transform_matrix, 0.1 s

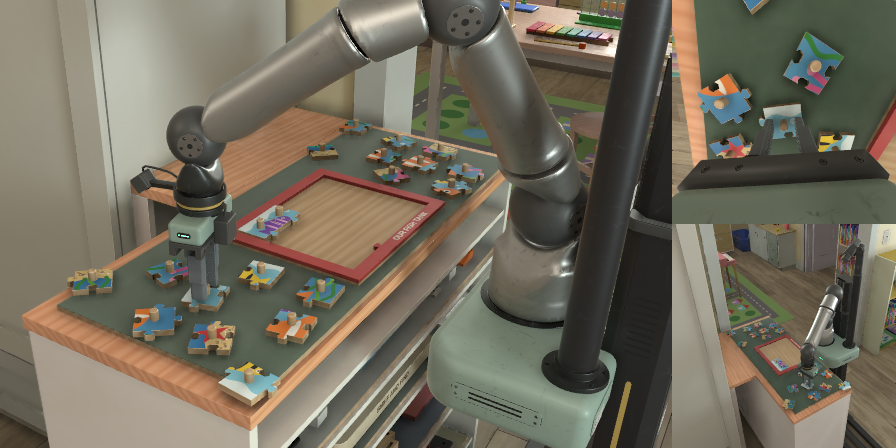R 417 336 35, 0 0 -100, 27 -96 0, 30. Base. Camera -223 1082 643, 44 -77 -46, -86 -51 3
matrix: 0.962 0.273 0.004 0.417 0.273 -0.962 0.001 0.336 0.004 0.000 -1.000 0.035; gripper: 0.030
base: 0.000 0.000 0.000

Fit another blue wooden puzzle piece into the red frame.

matrix: 0.962 0.273 0.004 0.417 0.273 -0.962 0.001 0.336 0.004 0.000 -1.000 0.034; gripper: 0.000
